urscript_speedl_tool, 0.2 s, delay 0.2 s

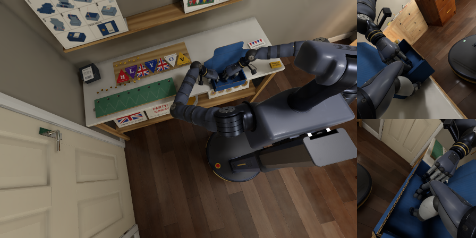R 266 1039 638, -1 100 0, -97 0 -25, 29, tips 15 25 124, 21 68 125, 4 70 125, -13 70 121, -27 72 109. L 139 1033 611, 5 100 1, -100 5 -6, 4, tips 16 -44 122, 20 -64 124, 4 -62 123, -12 -60 121, -28 -64 109. Base. Camera 1806, -10 94 32, 99 10 0

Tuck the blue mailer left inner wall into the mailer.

speedl(in_tool([0.000, 0.000, 0.000, 0.00, 0.00, 0.00]), a=5) # right
rq_move(165) # right
set_thumb([-0.002, -0.005, 0.004]) # right
set_index([0.000, 0.000, 0.000]) # right
set_middle([0.000, 0.000, 0.000]) # right
set_ring([0.000, 0.000, 0.000]) # right
set_little([0.000, 0.000, 0.000]) # right
speedl(in_tool([-0.002, 0.000, 0.008, -0.13, -0.01, -0.01]), a=5) # left
rq_move(254) # left
set_thumb([-0.002, 0.005, 0.000]) # left
set_index([0.000, -0.005, 0.003]) # left
set_middle([0.000, 0.000, 0.000]) # left
set_ring([0.000, 0.000, 0.000]) # left
set_little([0.000, 0.000, 0.000]) # left
set_base([0.000, 0.000, 0.00])
